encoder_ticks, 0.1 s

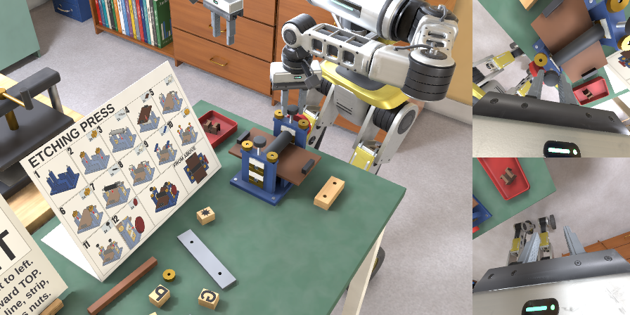R joints 132 66 -115 133 -68 89 -117, 305 -235 1042, 0 0 -100, 0 -100 0, 48. L joints 103 32 -95 118 -79 87 -40, 351 78 996, 0 0 -100, 82 -58 0, 28. Torso joints 407. Base. Camera 1111 743 1761, -48 -55 -68, -75 66 0
3554,2794,734,3562,1269,3058,722,48,3219,2411,969,3389,1145,3036,1592,28,407,0,0,2048

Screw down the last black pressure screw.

3555,2795,734,3562,1269,3058,722,48,3195,2411,995,3390,1132,3056,1256,0,407,0,0,2048
